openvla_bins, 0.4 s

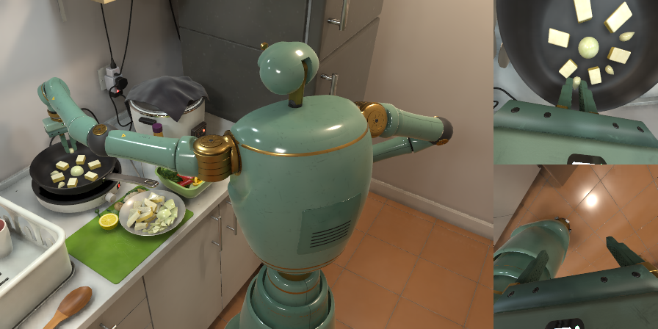R 374 148 1703, -1 79 61, 91 -24 33, 110. L -592 -57 1499, 0 79 61, -81 36 -47, 14. Base. Camera 1869, 1 -79 -61

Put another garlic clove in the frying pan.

128 128 128 128 128 128 255 121 136 134 127 132 130 25 128 128 128
